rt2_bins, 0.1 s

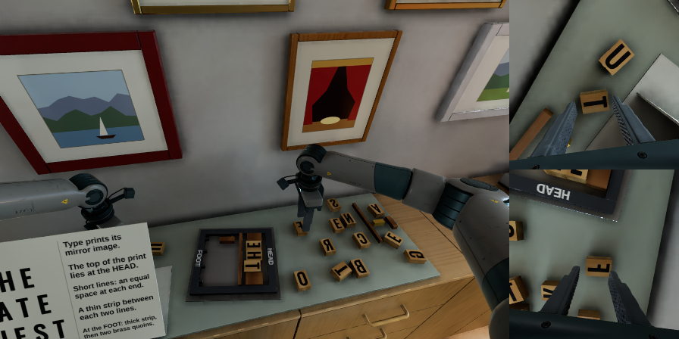R 651 -292 76, 0 -4 -100, 100 -8 0, 51. L 664 295 58, 0 0 -100, -74 -67 0, 61. Base. Camera 166 -18 720, 77 -16 -62, -20 -98 0

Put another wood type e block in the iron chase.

0 127 107 127 130 128 129 142 128 128 128 128 128 128 133 128 128 128
